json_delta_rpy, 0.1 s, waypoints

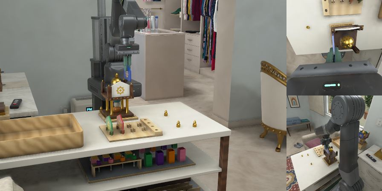R 474 -105 245, 0 0 -100, -9 -100 0, 4. Base. Camera 2105 -822 564, -87 43 -25, 44 90 0

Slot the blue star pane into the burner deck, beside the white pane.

{"arm": {"position": {"x": 1.1, "y": 0.1, "z": -12.3}, "grip": 0.00}, "base": {"forward": 0.2, "left": -0.3, "turn_left": 0.0}}
